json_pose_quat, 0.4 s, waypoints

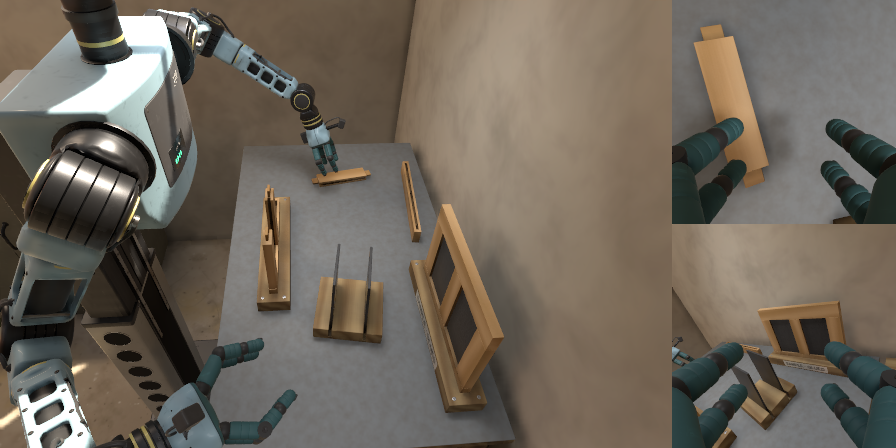R 267 -370 357, 80 58 -15, 52 -80 -30, 59, tips 19 -38 131, 19 38 131, -19 38 131, -19 -38 131. L 408 419 98, 34 -21 -92, -9 -98 19, 60, tips 18 38 130, 19 -38 131, -19 -38 131, -19 38 131. Base. Camera 324 -608 880, 8 70 -71, 100 -8 3
{"right": {"position": [0.267, -0.370, 0.357], "rotation": [0.295, -0.748, -0.120, -0.582], "gripper": 0.059, "thumb": [0.019, -0.038, 0.131], "index": [0.019, 0.038, 0.131], "middle": [-0.019, 0.038, 0.131], "ring": [-0.019, -0.038, 0.131]}, "left": {"position": [0.408, 0.419, 0.098], "rotation": [0.102, 0.978, -0.027, 0.179], "gripper": 0.060, "thumb": [0.018, 0.038, 0.130], "index": [0.019, -0.038, 0.131], "middle": [-0.019, -0.038, 0.131], "ring": [-0.019, 0.038, 0.131]}, "base": [0.000, 0.000, 0.000]}

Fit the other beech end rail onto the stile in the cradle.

{"right": {"position": [0.268, -0.370, 0.357], "rotation": [0.295, -0.748, -0.120, -0.583]}, "left": {"position": [0.446, 0.461, 0.085], "rotation": [-0.001, 0.995, 0.095, 0.001], "gripper": 0.061, "thumb": [0.018, 0.039, 0.130], "index": [0.019, -0.039, 0.131]}}
